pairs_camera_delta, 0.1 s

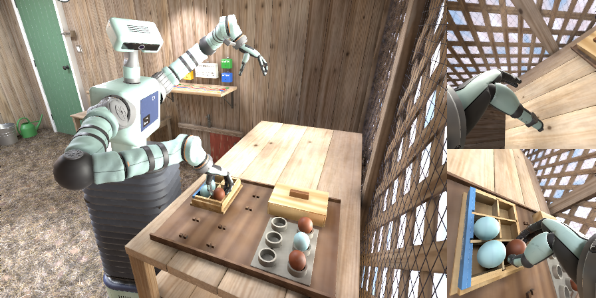R -15 142 851, 2 93 37, 93 -15 32, 34, tips 13 15 104, 18 60 106, 3 61 106. L 119 -311 1043, 3 90 43, -99 -3 13, 81, tips 13 10 103, 18 -89 104, 3 -90 105. Base. Camera 550, -2 -91 -42

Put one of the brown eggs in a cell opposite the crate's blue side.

R: position x=+1 y=+1 z=+0 rotation rx=+0.0 ry=+0.0 rz=+0.0 grip=-14 thumb thumb_x=+0 thumb_y=+1 thumb_z=+0 index index_x=+0 index_y=-1 index_z=+0 middle middle_x=+0 middle_y=-1 middle_z=+0 | L: position x=+0 y=+0 z=+0 | base forward=+0 left=+0 turn_left=+0.0
